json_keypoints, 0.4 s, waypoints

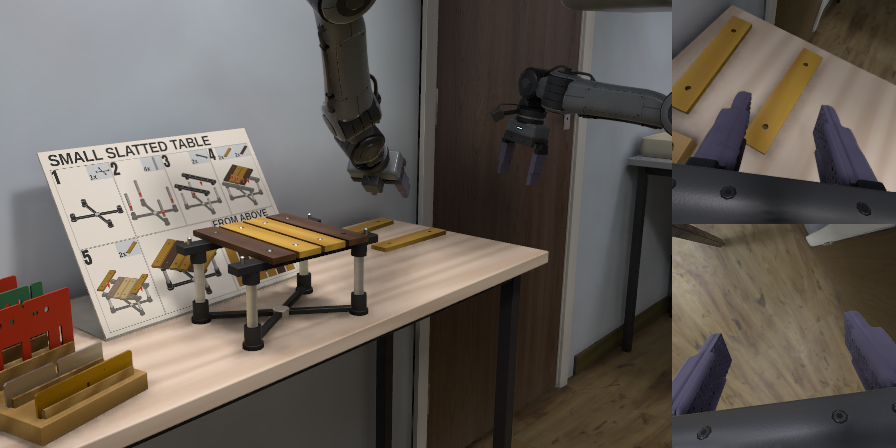R 395 -223 111, 14 8 -99, 96 -25 11, 94. L 395 193 133, 38 -73 -57, -89 -46 0, 53. Base. Camera -634 1214 415, 74 -63 -24, -65 -76 0
{"right": {"points": [378.7, -232.8, 229.3, 340.3, -208.8, 104.4, 450.0, -236.8, 117.3]}, "left": {"points": [349.5, 281.4, 201.2, 362.5, 176.8, 133.2, 427.4, 210.2, 133.5]}, "base": [0.0, 0.0, 0.000]}

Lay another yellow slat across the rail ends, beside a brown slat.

{"right": {"points": [378.5, -233.1, 229.2, 339.9, -209.0, 104.4, 449.7, -237.1, 117.1]}, "left": {"points": [422.0, 194.4, 124.5, 393.2, 93.2, 56.2, 466.6, 99.0, 56.3]}}
